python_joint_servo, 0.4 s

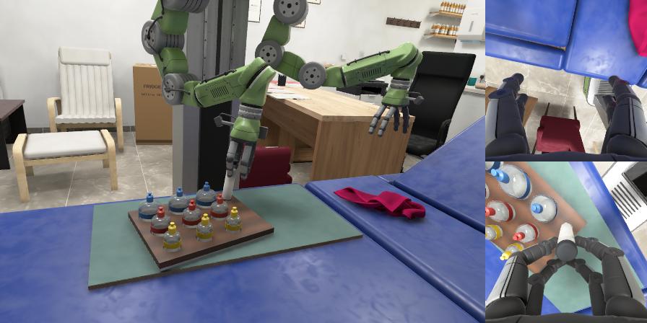R joints -16 -38 59 89 113 145 1, 364 -156 815, 1 -15 -99, -69 72 -12, 20, tips 18 -17 146, 18 19 146, -18 5 146, -18 -5 146. L joints 43 -20 78 55 61 -149 108, 376 469 886, 0 0 -100, 0 -100 0, 126, tips 18 74 147, 18 -74 147, -18 -74 147, -18 74 147. Torso joints 683. Base. Camera 1025 -590 1134, -78 53 -34, 53 84 7
right.servo_j([-0.276, -0.659, 1.023, 1.559, 1.971, 2.533, 0.019])
right.gripper.move(0.020)
right.move_thumb(0.018, -0.017, 0.146)
right.move_index(0.018, 0.019, 0.146)
right.move_middle(-0.018, 0.005, 0.146)
right.move_ring(-0.018, -0.005, 0.146)
left.servo_j([0.743, -0.341, 1.353, 0.960, 1.058, -2.593, 1.886])
left.gripper.move(0.126)
left.move_thumb(0.018, 0.074, 0.147)
left.move_index(0.018, -0.074, 0.147)
left.move_middle(-0.018, -0.074, 0.147)
left.move_ring(-0.018, 0.074, 0.147)
torso.move(0.683)
base.move(0.000, 0.000, 0.000)

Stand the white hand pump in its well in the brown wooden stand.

right.servo_j([-0.251, -0.645, 0.995, 1.566, 2.016, 2.516, 0.021])
right.gripper.move(0.005)
right.move_thumb(0.018, -0.001, 0.139)
right.move_index(0.018, -0.005, 0.136)
right.move_middle(-0.018, -0.020, 0.132)
right.move_ring(-0.018, 0.020, 0.132)
